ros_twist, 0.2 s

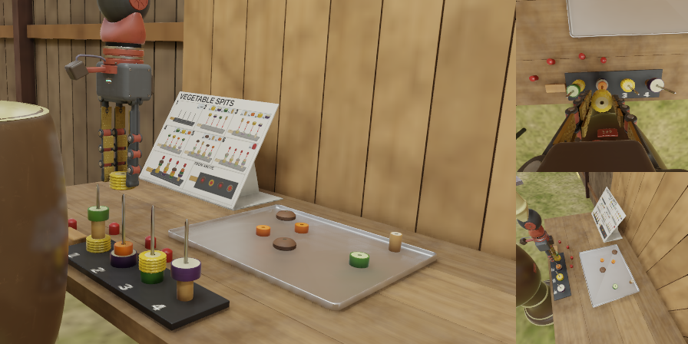R 329 11 179, -1 0 -100, -1 -100 0, 42. Base. Camera -137 -728 372, 72 66 -21, 69 -73 5

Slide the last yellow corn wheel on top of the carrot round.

twist: {linear: {x: 0.004, y: -0.002, z: -0.067}, angular: {x: 0.00, y: 0.00, z: 0.00}}
gripper: {position: 0.032}
cmd_vel: {linear: {x: 0.000, y: 0.000}, angular: {z: 0.00}}
